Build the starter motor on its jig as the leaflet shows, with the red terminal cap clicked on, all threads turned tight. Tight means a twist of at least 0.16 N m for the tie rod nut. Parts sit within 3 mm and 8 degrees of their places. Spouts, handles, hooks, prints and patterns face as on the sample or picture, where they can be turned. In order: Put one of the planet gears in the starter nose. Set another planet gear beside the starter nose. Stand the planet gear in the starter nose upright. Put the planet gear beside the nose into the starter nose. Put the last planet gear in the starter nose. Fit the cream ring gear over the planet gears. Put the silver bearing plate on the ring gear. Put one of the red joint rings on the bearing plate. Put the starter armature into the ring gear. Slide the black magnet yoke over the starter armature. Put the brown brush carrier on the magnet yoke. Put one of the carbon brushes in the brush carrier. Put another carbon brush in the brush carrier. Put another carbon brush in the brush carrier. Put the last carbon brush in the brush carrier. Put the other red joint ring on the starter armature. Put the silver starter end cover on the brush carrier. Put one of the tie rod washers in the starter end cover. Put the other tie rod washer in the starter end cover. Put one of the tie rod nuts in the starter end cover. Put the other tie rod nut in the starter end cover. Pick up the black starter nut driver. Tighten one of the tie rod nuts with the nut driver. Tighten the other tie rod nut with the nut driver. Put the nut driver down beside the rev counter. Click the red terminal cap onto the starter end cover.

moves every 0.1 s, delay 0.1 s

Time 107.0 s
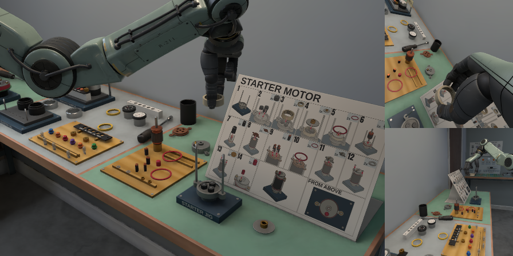C525 R510588456497600501510500600041t520526648i531586650m508586649r487552567e433560431

R495542477500492501500
R496544483499494500500
R498546489499496500500
R499547495500498500500
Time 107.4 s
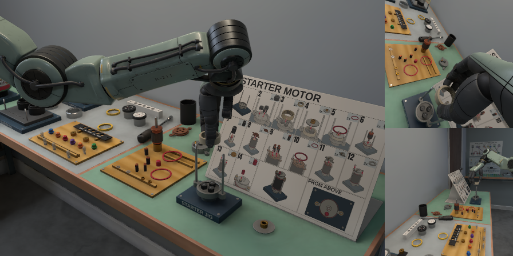C525 R508608448496600500500500600041t520526648i531586650m508586649r487552567e431562427

R500545498
R500541499
R500531500
R500520500
